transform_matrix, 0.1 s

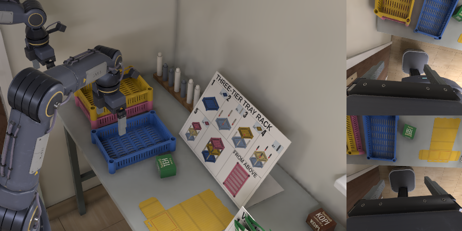R 437 -70 317, 0 0 -100, 0 -100 0, 110. L 378 232 339, 0 0 -100, 0 -100 0, 110. Base. Camera -81 -938 1238, 50 56 -67, 77 -64 4
right matrix: 1.000 0.000 0.001 0.437 0.000 -1.000 0.000 -0.070 0.001 0.000 -1.000 0.317; gripper: 0.110
left matrix: 1.000 0.000 0.002 0.378 0.000 -1.000 -0.001 0.232 0.002 0.001 -1.000 0.339; gripper: 0.110
base: 0.000 0.000 0.000

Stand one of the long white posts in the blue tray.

right matrix: 1.000 0.000 -0.001 0.438 0.000 -1.000 0.000 -0.069 -0.001 0.000 -1.000 0.316
left matrix: 1.000 0.000 -0.001 0.380 0.000 -1.000 -0.001 0.232 -0.001 0.001 -1.000 0.338
base: 0.030 0.001 -0.014
